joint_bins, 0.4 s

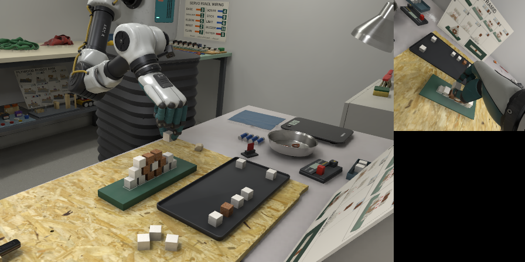R joints 21 27 109 30 -87 2, 520 -337 126, 0 -1 -100, 99 14 0, 7, tips 15 30 124, 16 61 126, 7 44 64, -10 41 58, -21 41 52. Torso joints 297. Base. Camera 1059 -804 399, -65 67 -35, 70 71 6

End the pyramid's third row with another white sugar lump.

123 131 127 130 134 128 0 128 129 128 128 127 127 128 129 128 128 128 128 128 129 127 128 128 128 128
